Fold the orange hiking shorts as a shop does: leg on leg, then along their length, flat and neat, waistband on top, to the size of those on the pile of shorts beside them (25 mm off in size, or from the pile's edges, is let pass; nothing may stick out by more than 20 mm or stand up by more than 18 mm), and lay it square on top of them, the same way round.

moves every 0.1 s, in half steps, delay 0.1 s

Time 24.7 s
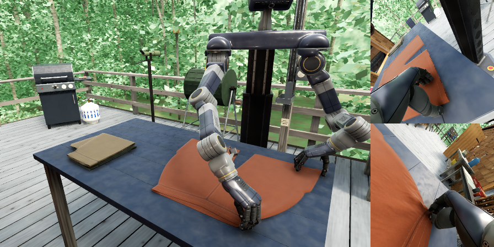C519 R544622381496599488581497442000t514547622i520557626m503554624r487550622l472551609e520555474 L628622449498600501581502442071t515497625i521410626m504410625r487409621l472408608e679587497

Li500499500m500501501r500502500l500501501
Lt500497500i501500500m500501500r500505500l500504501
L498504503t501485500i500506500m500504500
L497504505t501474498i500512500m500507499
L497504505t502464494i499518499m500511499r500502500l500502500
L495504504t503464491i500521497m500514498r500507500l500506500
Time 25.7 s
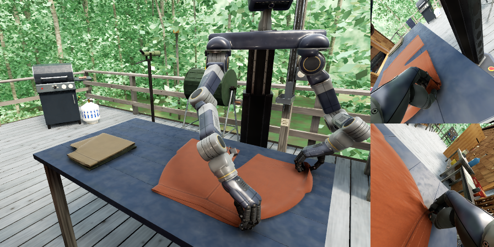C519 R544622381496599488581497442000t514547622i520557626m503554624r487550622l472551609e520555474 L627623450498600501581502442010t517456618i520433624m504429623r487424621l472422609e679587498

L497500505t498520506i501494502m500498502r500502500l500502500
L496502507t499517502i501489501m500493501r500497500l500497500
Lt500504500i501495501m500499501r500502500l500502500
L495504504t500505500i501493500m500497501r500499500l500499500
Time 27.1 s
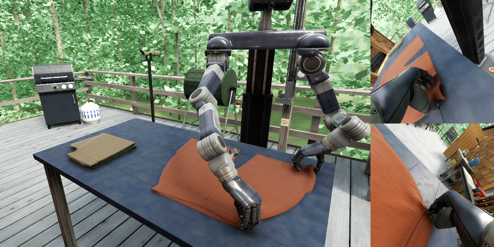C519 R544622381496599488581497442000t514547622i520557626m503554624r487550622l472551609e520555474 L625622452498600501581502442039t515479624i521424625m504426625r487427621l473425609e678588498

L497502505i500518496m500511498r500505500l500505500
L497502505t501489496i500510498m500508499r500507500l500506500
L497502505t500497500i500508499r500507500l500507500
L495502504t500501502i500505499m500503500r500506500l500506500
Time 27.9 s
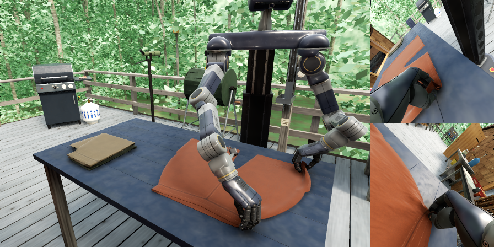C519 R544622381496599488581497442000t514547622i520557626m503554624r487550622l472551609e520555474 L624623453498600501582502442003t516457620i521440624m504439623r487439621l472437610e677588499

L495502504t501488495i500508498m500504499r500502500l500502500
L495502504t501488495m500504499
L494502506t503478489i499514495m500507498
L494502506t503476487i499515494m500508497r500502500l500501500
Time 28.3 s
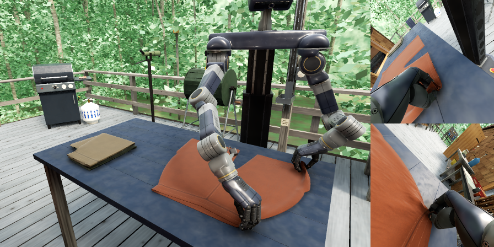C519 R544622381496599488581497442000t514547622i520557626m503554624r487550622l472551609e520555474 L623622453498600501582502442001t516457621i521441624m504441624r487441621l472440610e677589499

Lt503475487l500502500
L495502504i499516494m501508497r500502500
L494502506t503475487l500502500
Li499518493r500502500
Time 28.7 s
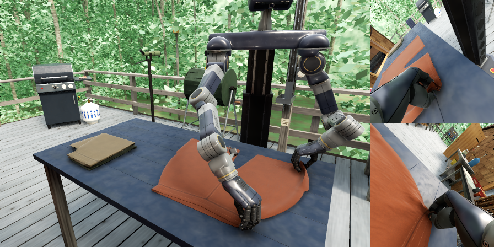C519 R544622381496599488581497442000t514547622i520557626m503554624r487550622l472551609e520555474 L622622454498600501581502442000t516456621i521441624m504442624r487443621l472441610e676589500

L498502503t503475487m500509497l500502500
L498504503
Lt503474486r500501500
Li499519493r500501500
L499502502m501509496l500501500
Lr500501500
Lt504473485i501520492r500501500
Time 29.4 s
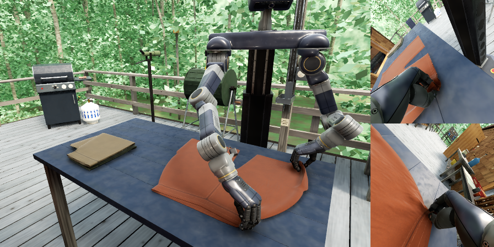C519 R544622381496599488581497442000t514547622i520557626m503554624r487550622l472551609e520555474 L622622454498600501581502442000t515456621i519441625m503443624r487446621l472444610e676589500

Lt504472485
Lm501509496
Lr500501500l500501500
Lt502472485m501510496
hold
R499502504 L501498503
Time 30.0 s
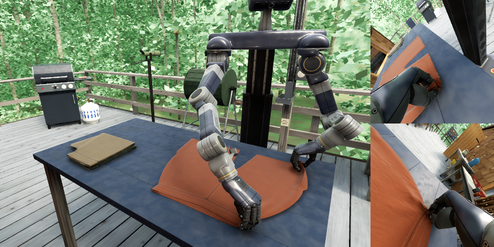C519 R544622381496599488581497442000t514547622i520557626m503554624r487550622l472551609e520555474 L622622454498600501582502442000t518456621i524441625m503444625r487447622l472445610e676589500

R499500504 L499492502e513492492
R498496503 L498484503t502472484i496521491r500501500l501501500e519488486
R498490503 L497478505m501509496e519488486
R499486504 L497474505e522484481
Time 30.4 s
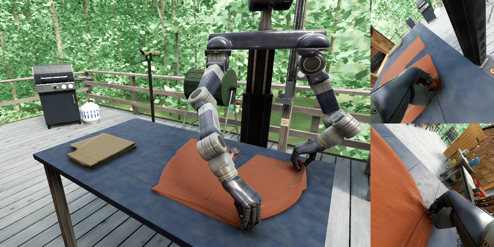C519 R544622381495599489581497442000t514547622i520557626m503554624r487550622l472551609e519555474 L621620454498600501581502442000t519455622i525441626m504445624r487448621l472446610e678588499

R498484506t505524487i500480492m502493497 L495470504i492520492e527478477
R498484506501500503500t504517492i500484494m502495498 L495468504498500499500e529474474
R498482503t502510496i497488496m501496499r500499500 L494466506i494521491r500501500e531472472
R498480503i493490496 L493464507t503473485i499524490m501509496l500501500e530472470
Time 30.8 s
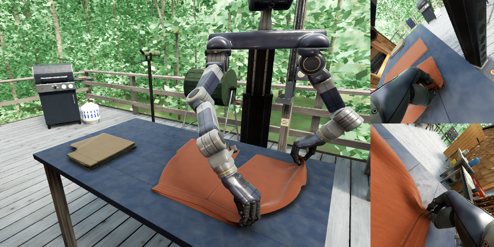C519 R543619381494599489581498442000t516547622i527555626m504555625r487550622l472551609e517554475 L621614455499600501581501442000t517454621i521439626m503446624r487448622l473446609e684583494

R498480506 L490464508e528470468
R496482507502500501500 L489462509i492522491e519476472
R494480506 L486460510t501473485r500501500e505486475
R496480507 L485460512498500499500i494523490m501509495l500501500e498490474
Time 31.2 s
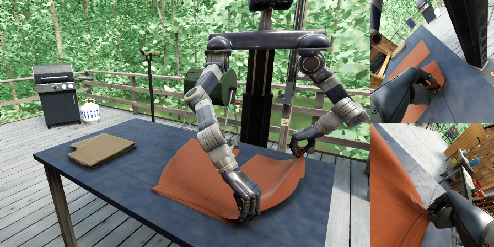C519 R543615382494599490581499442000t514546622i522557626m503555625r487549622l472551609e515553476 L618606456499600501581501442000t518453621i525440626m503446625r487449622l473447609e690577488

R496480507 L484460513t503474485i502526489m502509496
R494478506 L481460514i501527489
R494478506502500501500 L481460514r500501500
R496480507 L480462515
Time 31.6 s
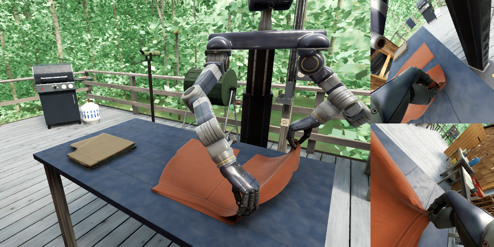C519 R542611382494599490581499442000t514546622i522557626m503555625r487549622l472551609e512552477 L615597458500600500581500442000t519451621i520437627m504448624r487450622l473448610e689575483

R496482507 L480464515498500499500
R493484507 L477464516
R493484507 L477466516500500500500
R493484507 L477470516
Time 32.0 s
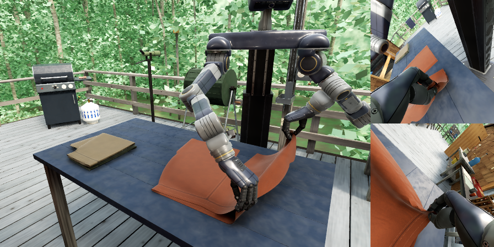C519 R540607383493599491581500442000t514546622i522557626m503555625r487549622l472551609e510551477 L610589461500600499581499442000t519451621i518437627m504449624r487450622l473448609e687573476

R493484507 L479472517
R493486507 L479474517
R496488507 L480474515
R496488507 L481478514
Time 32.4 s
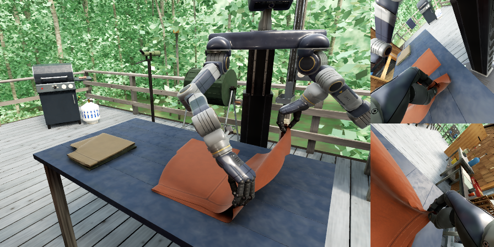C519 R539604384493599491581500442000t514546622i522557626m503555625r487549622l472551609e508551478 L605583464500600500581500442000t519451621i518437627m504449624r487450622l473448609e685571470

R494490506 L481480514
R494492506 L484484513
R497492505 L488486511
R499494504 L492490509
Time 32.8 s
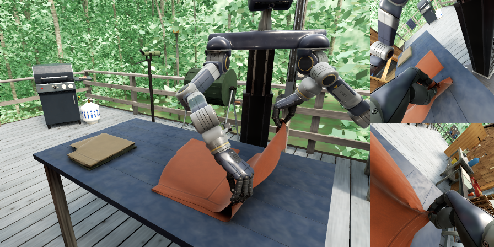C519 R538602385493599491581500442000t514546622i522557626m503555625r487549622l472551609e506551479 L601578466500600500581499442000t519451621i518437627m504449624r487450622l473448609e682569465

hold
R501498503
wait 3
R499498502
R500500500
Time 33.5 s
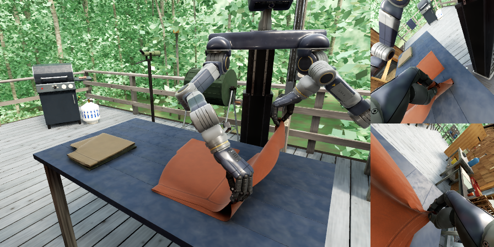C519 R538602385493599491581500442000t514546622i522557626m503555625r487549622l472551609e506551479 L600577467500600500581500442000t519451621i518437627m504449624r487450622l473448609e681568464

hold
hold
hold
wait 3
B499497500
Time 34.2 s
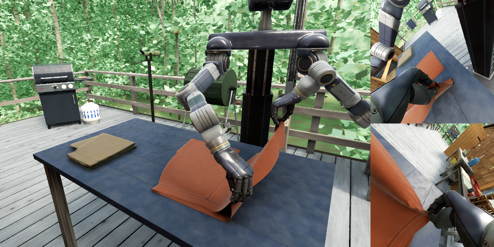C519 R538602385493599491581500442000t514546622i522557626m503555625r487549622l472551609e506550479 L600577467500600500581500442000t519451621i518437627m504449624r487450622l473448609e681568464

B496489500
B492477500
R493496507 B488465500
R489496509498500499500 B484455500
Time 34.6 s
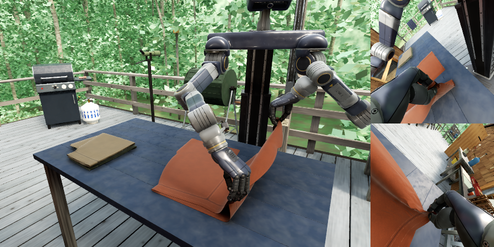C519 R535602387493599491582501442000t514546622i522557626m503555625r487549622l472551609e502550482 L597578469500600500581500442000t519451621i518437627m504449624r487450622l473448609e676568467

B481448500
B480444500
B479442500
B479443500
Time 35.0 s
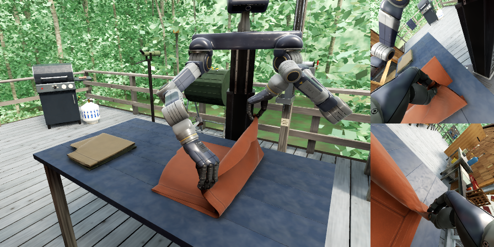C519 R513602402493599490582500442000t514546622i522557626m503555625r487549622l472551609e482551496 L576577484500600500581500442000t519451621i518437627m504449624r487450622l473448609e657568480

B481447500
B483453499
R503500499 B486461499
B490471500
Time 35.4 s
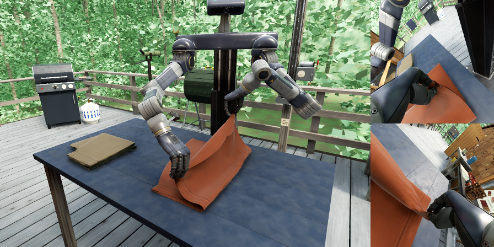C519 R492602417493599490581500442000t514546622i522557626m503555625r487549622l472551609e462550510 L555577499500600500581499442000t519451621i518437627m504449624r487450622l473448609e636568495

B494482501
hold
hold
hold
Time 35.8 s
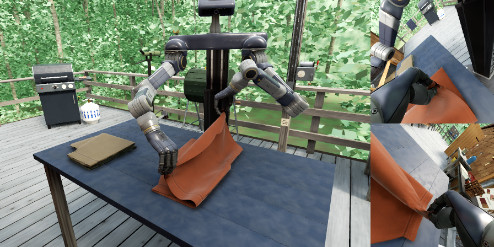C519 R485602422493599490582500442000t514546622i522557626m503555625r488549622l472551609e455550515 L547577504501600499581499442000t519451621i518437627m504449624r487450622l473448609e629568500

hold
hold
hold
hold
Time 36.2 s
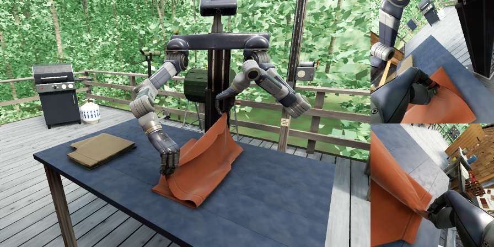C519 R486602421493599490582500442000t514546622i522557626m503555625r488549622l472551609e455550515 L549577504500600500581500442000t519451621i518437627m504449624r487450622l473448609e629568500

hold
hold
hold
hold
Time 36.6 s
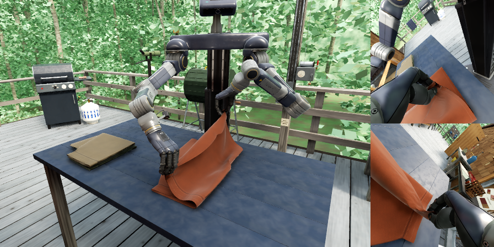C519 R486602421493599490582500442000t514546622i522557626m503555625r488549622l472551609e455551515 L548577504500600500581500442000t519451621i518437627m504449624r487450622l473448609e629568500

hold
R498500503498500499500 L493502507498500499500
R497502505497500498500 L487506513498500496500
R496502507496500495500 L484510516496500495500
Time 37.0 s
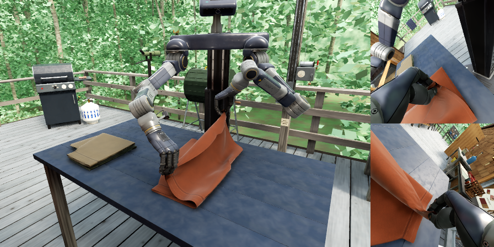C519 R486602421494599490582499442000t514546622i522557626m503555625r488549622l472551609e454551515 L547578504501600499581499442000t519451621i518437627m504449624r487450622l473448609e629568500

R493504507496500495500 L482512517494500494500
R493504507496500495500 L478514519494500494500
R494504508494500494500 L477516520493500493500
R494506508494500494500 L474518521494500491500
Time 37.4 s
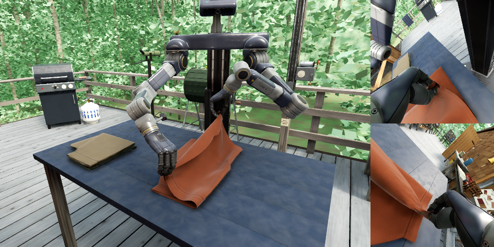C519 R484603422498599487581494442000t514546622i522557626m503555625r488549622l472551609e453553518 L543581508506600496581492442000t519451621i518437627m504449624r487450622l473448609e625568496

R493508507496500492500 L474520521494500491500
R491508506494500491500 L473524523492498490500
R492510509494500491500 L473526523492498490500
R492508509493500493500 L473526523492500490500
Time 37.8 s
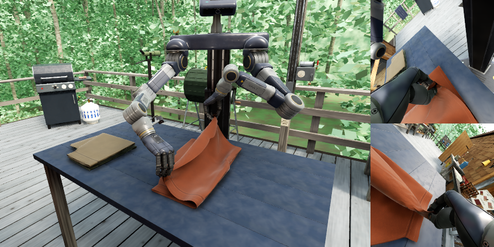C519 R483606423504598483581487443000t514546622i522557626m503555625r488549622l472551609e452557521 L537586512514599490580483443000t519451621i518437627m504449624r487450622l473448609e617567491

R492510509493500493500 L473528523492500490500
R492510509492500490500 L472530524491500489500
R492512509492502490500 L473532523491500489500
R492512509492502490500 L474534521491500489500
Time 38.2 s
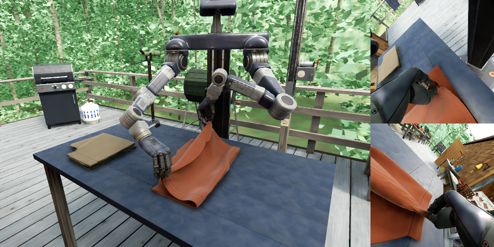C519 R481608424511597477579478443000t514546622i522557626m503555625r488549622l472551609e451561525 L531593516523596484578472444000t519451621i518437627m504449624r487450622l473448609e607566487

R492512509492500490500 L474536521491500489500
R492512509492500490500 L477536520491500489500e452494492
R494514508492500490500 L481536518491500489500
R494514508494500491500 L481536514491500492500
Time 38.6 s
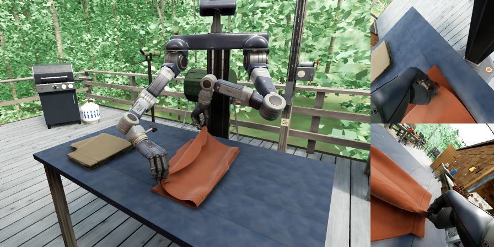C519 R479611426518594472577469445000t514546622i522557626m503555625r488549622l472551609e451566528 L526601520532592478575461447000t519451621i518437627m504449624r487451622l473448609e596565485

R494514508494500491500 L484534513494500491500
R496512507494500491500 L487532513494500491500
R497512505494500494500 L488532511493500493500
R497512505494500494500 L491532511494500494500
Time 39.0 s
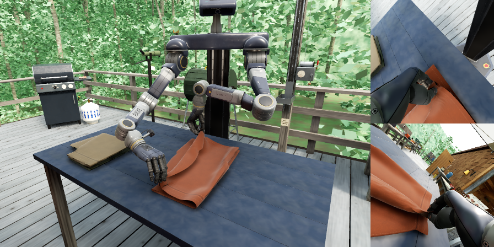C519 R478614427525591468575461446000t514546622i522557626m503555625r488549622l472551609e453569530 L522609522539588473572453449000t519451621i518437627m504449624r487451622l473448609e587565485

R498512503494500494500 L493530507494500494500
R498510503494500494500 L494526506496500495500
R499508504496500495500 L495522504495500497500
R499508504498500496500 L497520505495500497500
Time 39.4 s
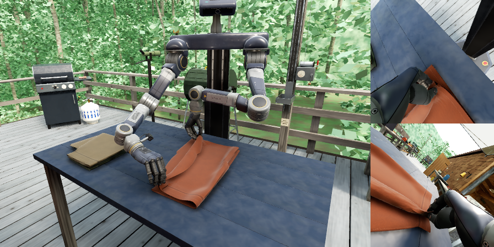C519 R477617427529589464573455448000t514546622i522557626m503555625r488549622l472551609e454570531 L520615523543585470570448451000t520451621i518437627m504449624r487451622l473448609e582567487

R501506503498500496500 L498516506
L501508503498500499500
R501500503 L502502501
hold
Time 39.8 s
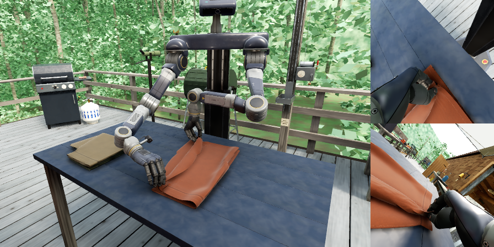C519 R477618427531588463572453448000t514546622i522557626m503555625r488549622l472551609e455571531 L520618524544584468569445452000t520451621i518438627m504449624r487451622l473448609e580567488

hold
R502498501
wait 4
Rt502509496i499489496m501496498 L502498501503500502500t500477487i502525490m500506497r500499500
R501496503501498503500t502502499i499494497m501499499r500504500l500504500 L502498501507500507500t498491496i502517494m500500499r500496500l499496500
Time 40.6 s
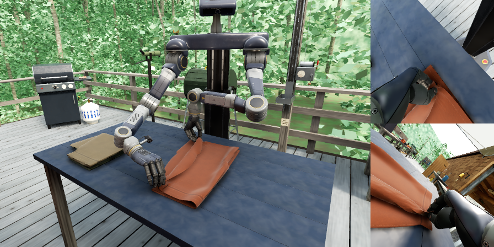C519 R477619427531588463572453448000t514546622i522557626m503555625r488549622l472551609e455571530 L520618524544584468569446452000t520451621i518437627m504449624r487451622l473448609e580567488

R501496503502498504500t501493502i499499499m501502500r500508500l500506500 L501498503508500510500t496507502i502508498m500494501r500492500l500495500
R501496503504500505500t501489502i499502499m500503500l500509500 L501498503506500509500t494513503i500504498m500492501r500492500l500494500
R499496504t501488502i499503499m500504500r500508500 L501498503506500509500t493517503i501502498m500489502r500492500l500495500
R499494504502500504500t500491501m500504500l500506500 L499498504508502510500t494514502i500501498m500492501l500494500e523502498
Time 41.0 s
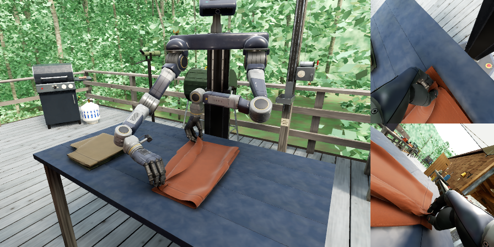C519 R477618427528589465573456448004t515538624i521557625m504557625r488556622l472558609e455570530 L519618524538588473572453449003t517460623i521441626m504443625r487443622l472443609e584569488

R499496504504500505500i500503500m500504500r500505500l500504500 L498498503508500510500t498509501i500496500m500494501r500495500l500493500
R499496504502500504500t500497500i500504501m500504500r500504500l500505500 L499498502508500510500t500504500i500496500m500497500r500496500l500493500
R499496504502500504500r500504500 L499500504508500510500t501502500i500495501m500497500r500496500l500494500
R499498504504500505500t500497500i500504500m500503500r500504500l500504500 L499500504507500512500t501502500i500496501r500496500l500495500
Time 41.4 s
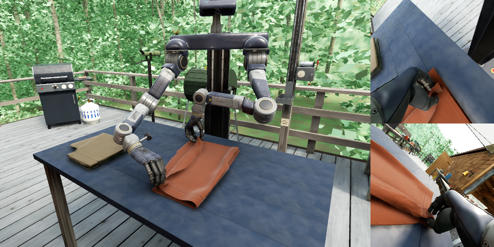C519 R476618428526591467575459447016t515531624i521562626m504562625r487562622l472564609e454570531 L518618525531593479575462446019t514471625i521437625m504436626r487437622l472435609e590570489

R498496503504500505500m500503500l500503500 L498500503508500513500t501503500i500496500m500497500r500496500l500496500
R499496504504500505500t500497500i500503500m500503500r500503500l500503500 L497500505509500511500i500497500m500497500r500496500l500497500
R498496506503500507500t500497500i500503500m500503500r500503500l500503500 L497500505509500511500t500504500i500496500m500496500r500496500l500496500
R497496505504500508500t500496500i500503500m500503500r500503500l500503500 L497500505508500513500
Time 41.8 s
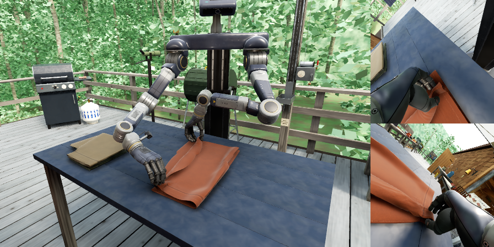C519 R475618428522593469576464446023t515528624i521566625m504566625r487566622l472568609e453569531 L517618525523596485578473444026t515474624i521433625m504433626r487432622l472430609e595572491

R497498505506500506500i500503500m500503500r500503500l500503500 L496500507508500513500t500505500i500495500m500495500r500496500l500495500
R497496505504500505500t500497500i500503500m500503500r500503500l500503500 L496500507510500514500t500503500i500497500m500497500l500497500
R496498507504500508500t500497500i500503500m500503500r500503500l500503500e489488498 L494502506511500512500t500505500i500495500m500495500r500495500l500495500
R494498508504500508500t500497500i500503500m500503500r500503500l500503500 L493502507509500511500
